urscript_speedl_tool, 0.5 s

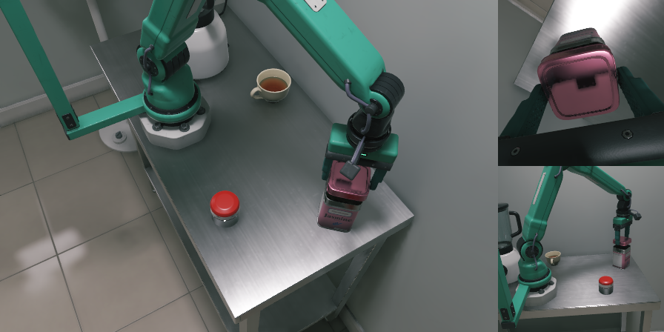R 199 665 443, 0 100 0, -97 0 24, 81. Camera 815, 1 82 58, 100 -1 0

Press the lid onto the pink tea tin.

speedl(in_tool([-0.001, 0.002, 0.023, 0.00, 0.00, 0.00]), a=5)
rq_move(110)
